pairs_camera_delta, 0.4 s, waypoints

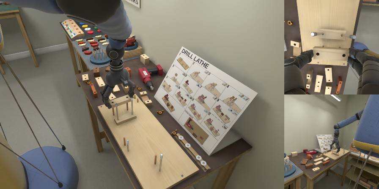R -112 24 991, -1 78 62, -87 30 -38, 101, tips 0 -64 177, 15 59 178, -15 59 178. Base. Camera 749, 0 -78 -63

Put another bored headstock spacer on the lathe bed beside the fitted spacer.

position x=-2 y=+13 z=+10 rotation rx=-0.5 ry=-0.4 rz=+0.4 grip=-14 thumb thumb_x=+0 thumb_y=+20 thumb_z=+0 index index_x=+0 index_y=-15 index_z=+0 middle middle_x=+0 middle_y=-15 middle_z=+0 | base forward=+0 left=+0 turn_left=+0.0
